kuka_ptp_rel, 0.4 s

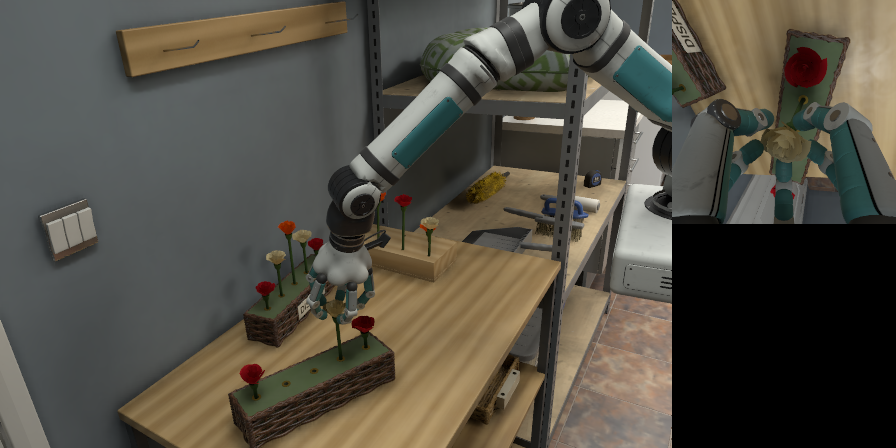R joints -36 42 89 -19 40 -56, 608 334 194, 26 -7 -96, -25 96 -14, 43, tips 0 -30 146, 26 -8 145, 16 23 146, -18 24 146, -28 -9 147. Torso joints 774. Base. Camera 144 1067 744, 48 -78 -40, -87 -49 -8

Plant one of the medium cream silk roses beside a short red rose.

PTP_REL {A1 -0.13, A2 0.81, A3 0.33, A4 -0.87, A5 -1.46, A6 1.30}
GRIP(27.6)
